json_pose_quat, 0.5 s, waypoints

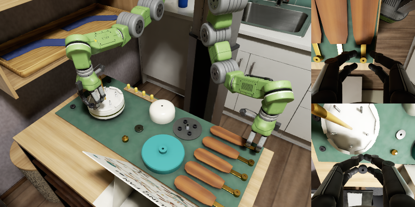R 627 50 148, 0 0 -100, -37 93 0, 0, tips 18 -5 146, 18 8 146, -18 17 146, -18 -20 146. L 200 545 56, 0 0 -100, -95 -31 0, 28, tips 18 22 146, 18 -22 147, -18 -22 147, -18 22 146. Base. Camera 812 760 786, -41 -59 -69, -81 59 -3
{"right": {"position": [0.627, 0.050, 0.148], "rotation": [0.002, 0.189, -0.982, 0.000], "gripper": 0.000, "thumb": [0.018, -0.005, 0.146], "index": [0.018, 0.008, 0.146], "middle": [-0.018, 0.017, 0.146], "ring": [-0.018, -0.020, 0.146]}, "left": {"position": [0.200, 0.545, 0.056], "rotation": [0.000, -0.810, 0.587, 0.000], "gripper": 0.028, "thumb": [0.018, 0.022, 0.146], "index": [0.018, -0.022, 0.147], "middle": [-0.018, -0.022, 0.147], "ring": [-0.018, 0.022, 0.146]}, "base": [0.000, 0.000, 0.000]}

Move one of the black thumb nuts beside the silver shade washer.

{"right": {"position": [0.530, 0.101, 0.113], "rotation": [-0.001, 0.611, -0.792, -0.004], "thumb": [0.018, -0.002, 0.145], "index": [0.018, 0.005, 0.145], "middle": [-0.018, 0.013, 0.145], "ring": [-0.018, -0.016, 0.145]}, "left": {"gripper": 0.029, "ring": [-0.018, 0.022, 0.147]}}
